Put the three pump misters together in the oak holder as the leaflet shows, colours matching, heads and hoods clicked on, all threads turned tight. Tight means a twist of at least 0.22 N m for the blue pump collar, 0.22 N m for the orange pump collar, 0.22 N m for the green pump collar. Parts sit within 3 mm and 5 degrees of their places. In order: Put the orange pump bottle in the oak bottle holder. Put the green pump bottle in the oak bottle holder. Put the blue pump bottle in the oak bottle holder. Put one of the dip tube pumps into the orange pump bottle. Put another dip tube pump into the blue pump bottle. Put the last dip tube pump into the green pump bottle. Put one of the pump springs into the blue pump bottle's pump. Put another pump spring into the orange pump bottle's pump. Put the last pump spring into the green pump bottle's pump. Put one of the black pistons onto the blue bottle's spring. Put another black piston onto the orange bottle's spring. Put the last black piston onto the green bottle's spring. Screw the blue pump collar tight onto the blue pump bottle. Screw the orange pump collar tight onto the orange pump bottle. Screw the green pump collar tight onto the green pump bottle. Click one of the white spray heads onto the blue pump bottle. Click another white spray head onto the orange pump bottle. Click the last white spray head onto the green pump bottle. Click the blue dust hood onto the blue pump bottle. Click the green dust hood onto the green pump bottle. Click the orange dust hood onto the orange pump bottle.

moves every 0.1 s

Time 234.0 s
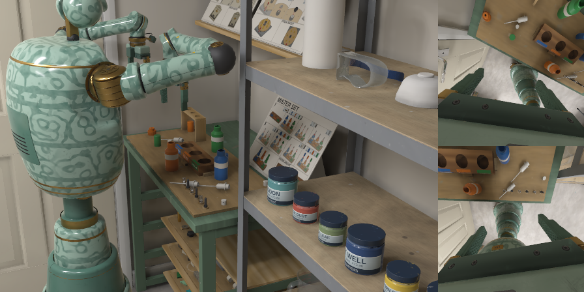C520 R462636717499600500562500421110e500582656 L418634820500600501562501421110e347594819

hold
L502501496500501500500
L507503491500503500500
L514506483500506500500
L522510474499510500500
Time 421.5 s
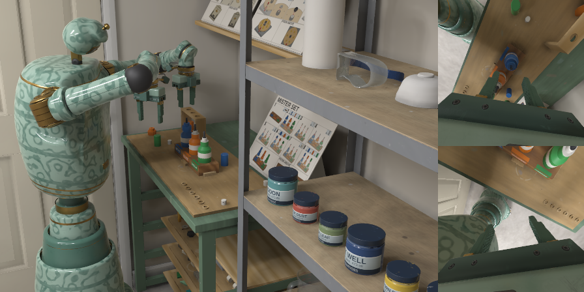C520 R436662757500600500589501455074e436603685 L467661808500600500573500568049e434630867

R500501499
hold
hold
hold
B501497503
B505489510
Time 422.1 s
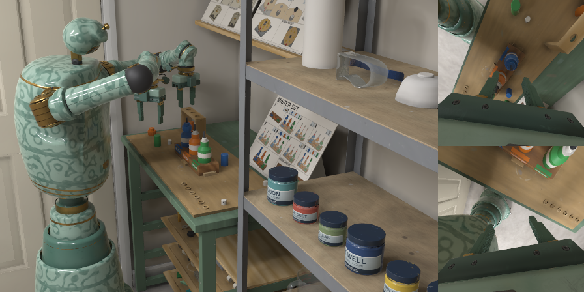C520 R436662757500600500589500455074e436604685 L467661808500600500573500569049e434630867

R500499499 B510478520
R501499497500500500500 B514467530
B518457539
R499500499 B522450546
B525446550
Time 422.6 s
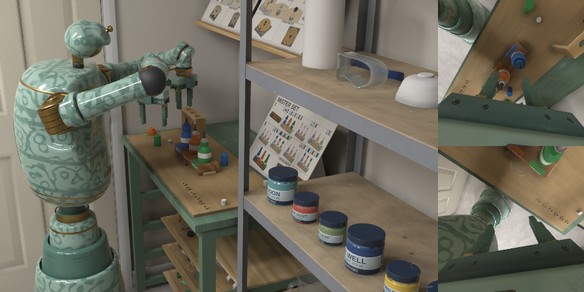C520 R441662746500600500594500467074e450603675 L465661800500600500564500577049e425630855

B526444552
B525445551
B524448548
B521454542
B517462535
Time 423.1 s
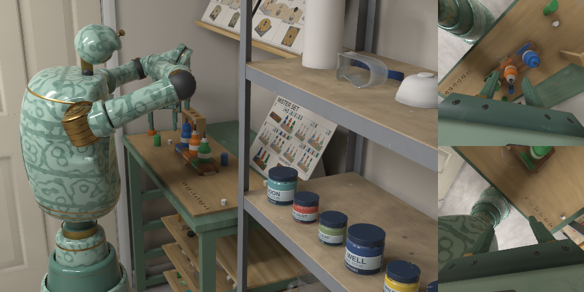C520 R451662732500600500599500485074e473603664 L464661789500600500548500588049e414630836

B512472525
B507483515
hold
hold
hold
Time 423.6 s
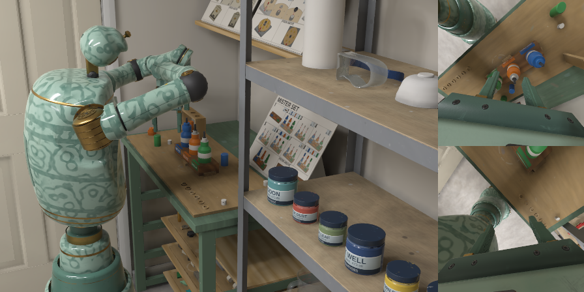C520 R454662729500600500599500490074e479603661 L464661787500600500544500590049e412630831

hold
hold
hold
hold
R500503505503502499500 L497502506500493500509
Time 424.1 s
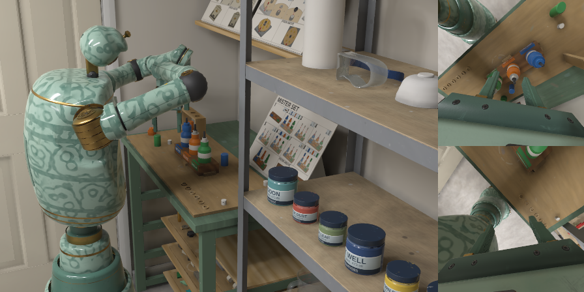C520 R454662729500600500599500490074e479603662 L464661787500600500544500590049e412630831

R502507510507504499500 L494505512500486500500
R503512519512507498500 L490508520500477500500
R505517527517510496500 L487511526500470500500
R507520532521512495500 L484513531500465500500
R507521534523512494500 L483514534500461500500
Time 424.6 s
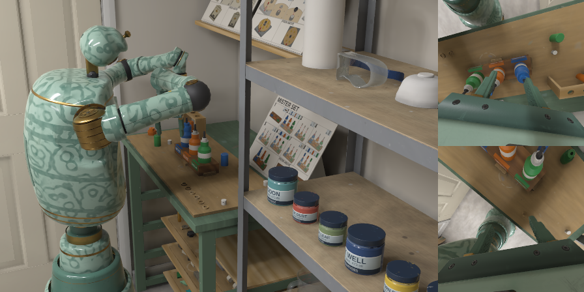C520 R457670740507597524597499474074e482612662 L458666799500600500497500600058e398631835

R508520534523513493500e504530505 L483515535501460500500
R508520534523513491500e502532509 L483515536501460500500
R509519534522513490500 L483515536500460500500
R509518534522513490500 L483515535500460500500
R510518533522512488500 L483515535500460501500
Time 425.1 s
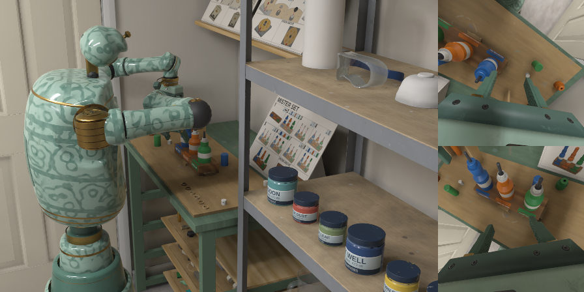C520 R462681759532577555587500450074e482629668 L449675819500600500427501569058e379630836

R509517532521512487500 L483515535500460501500
R509516531520513486500 L484514535501460500500
R509515529518513486500 L483514536501460500500
R507513524516510487500 L483515536500460500500
R505510519513508489500e480531516 L483515535500460500500
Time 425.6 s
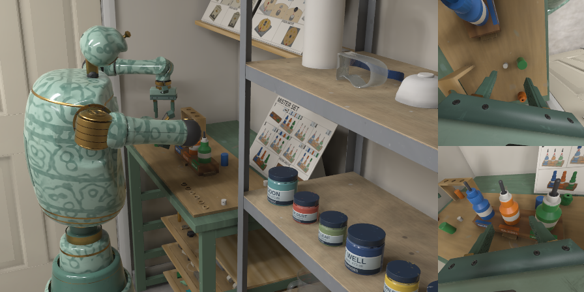C520 R467691775561545565573500432074e473648681 L439683839500600499400500497058e367628834

R504506513509506492500e484526510 L483515535501461500500
R502504508505504495500e488519505 L483515535501461501500
L483514536500460500500
R500500501501500499500 L483515535501460500500
L483515535501461500500e498503500
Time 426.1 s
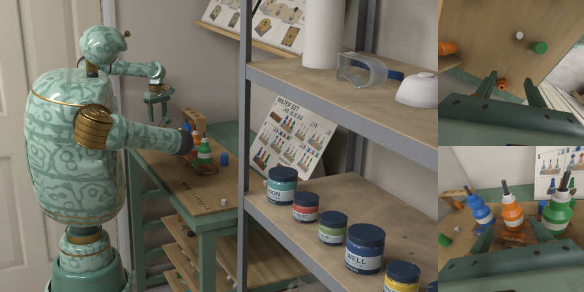C520 R468693779568535564569500427074e467656684 L430692859500600500431500428058e363626833

L484515533500462500500
L486516529500467500500
L489516523501475500500
L494513514501485500500
L497510506501493500500
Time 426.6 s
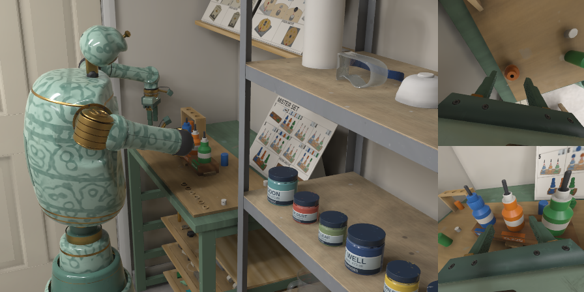C520 R468693779568534564569500427074e467657684 L423701873500600499479499402058e365628834

hold
hold
L500500499500500500500
hold
hold
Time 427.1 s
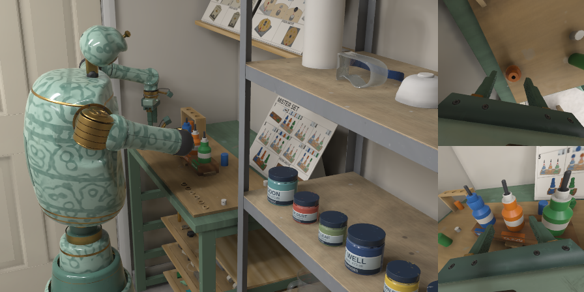C520 R468693779568534564569500427074e467657684 L423702873500600500481500402058e365628834

hold
R500499499 L500499499
L500498499
R500499499
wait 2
L497505497
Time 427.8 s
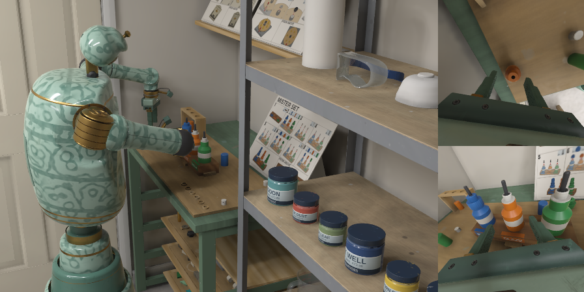C520 R468693779568534564569500427074e468656684 L423702873500600500481500402058e365628834

L495512495
L496518496
L498522498
L499518500
L500511500
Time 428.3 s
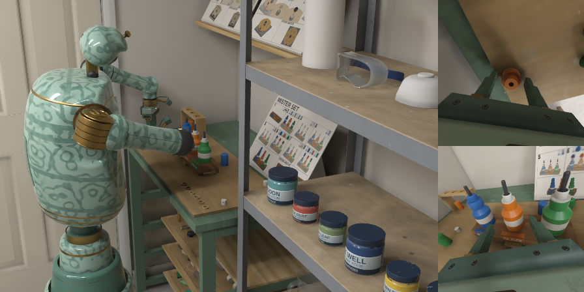C520 R468693779568534564569500427074e468656684 L421712872500600500481500402058e366629834

L500505499
hold
hold
L500499500500500500474
hold
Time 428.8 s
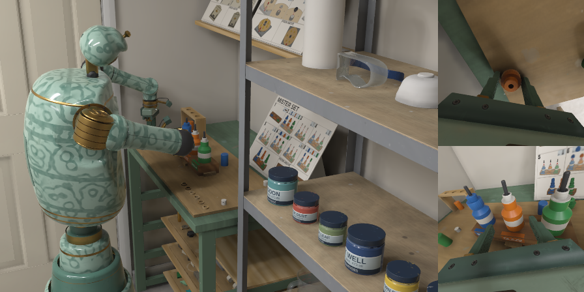C520 R468693779568534564569500427074e467656684 L421713872500600500481500402037e366629834

hold
hold
hold
L499499500500500500493
L499499500500500500504
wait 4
L501493499
L502485496500498500500
L507477487500494500500
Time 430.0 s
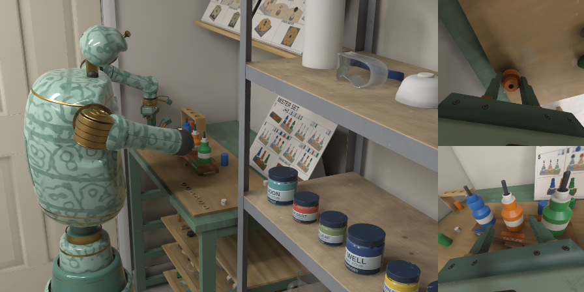C520 R468693779568534564569500427074e467656684 L422710871500600500482500402037e365628834

L514472476500490500500
L519472468499487500500
L522474462499485500500
L524475460499483501500
L524475460499483501500
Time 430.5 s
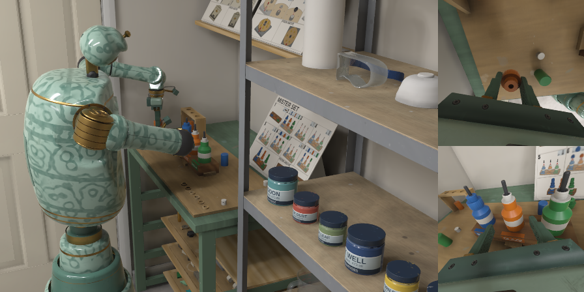C520 R468693779568534564569500427074e467656684 L432695854500600501508501400037e364626833

L524475460499483500500
L523475460499483500500
L523475460499483501500
L524476460499483501500
L524476460499484500500
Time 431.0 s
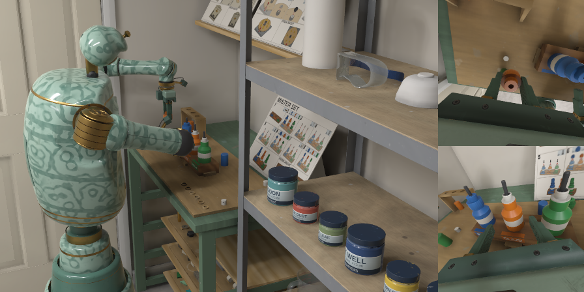C520 R468693779568534564569500427074e467657684 L445681833500600501540501408037e373629835

L523475461499484500500
L523474461500483501500e537505502
L523475461500483501500
L523475461500483500500
L523476461499483500500
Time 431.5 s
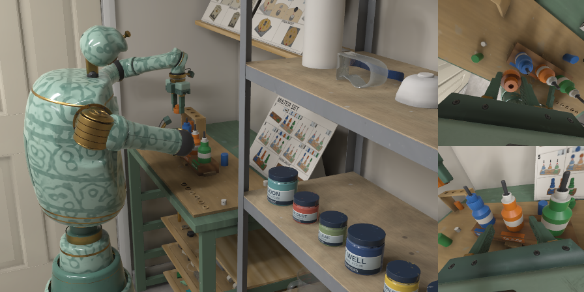C520 R468693779568534564569500427074e468657684 L459668811500600501566500425037e393631835

L523477461500483500500
L524481460500482501500
L524491459500482500500
L523502461500483499500e533490487
L516515472499488499500e521499491
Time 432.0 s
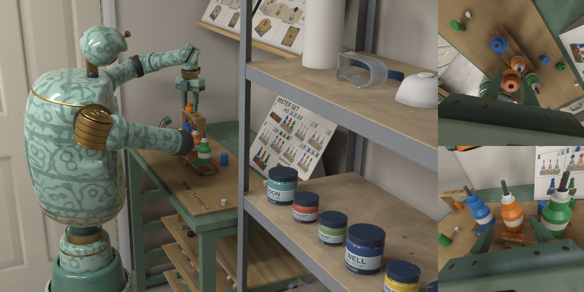C520 R468693779568534564569500427074e468657684 L472661789499600501587501451037e415625829

L508523485499493499500
L503522494
L500515498
hold
L500501500500500500500
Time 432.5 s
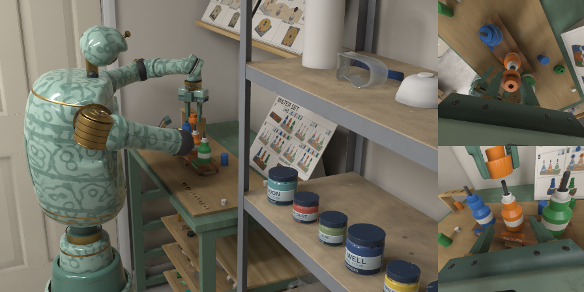C520 R468693779568534564569500427074e468657684 L475670785500600500590500456037e418629828

L500500500
hold
hold
hold
R503501502 L502504502
R507503506e497505500 L504509503
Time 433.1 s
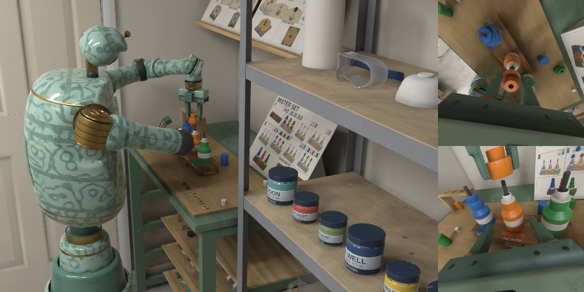C520 R469693779568534564569500427074e468656684 L475671786500600500590500456037e418629828

R512505510e496508501 L503515502
R515506512e496504503 L501518501
R515506512e495504504 L499516500
R514506512e494506503 L499510500
R510505509
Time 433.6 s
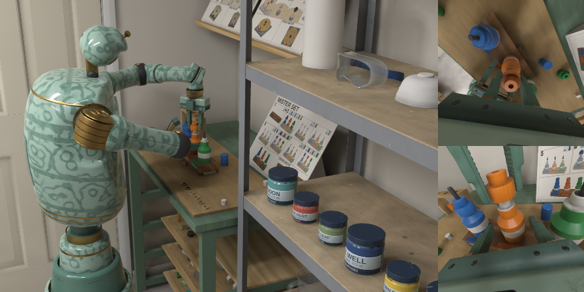C520 R477697786569534564568500427074e465660686 L476679786500600500590500456037e418634828

R506502505 L500500499
R503501502
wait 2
L499500500
hold
L499501500
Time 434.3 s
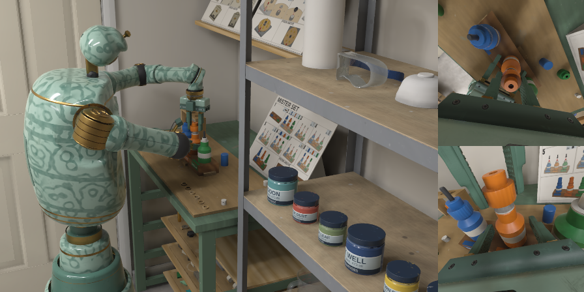C520 R479698787568534564569500427074e464660686 L476679786500600500590500456037e418634828

L499502500
L500503499
L500504499
L499505499
L499504500
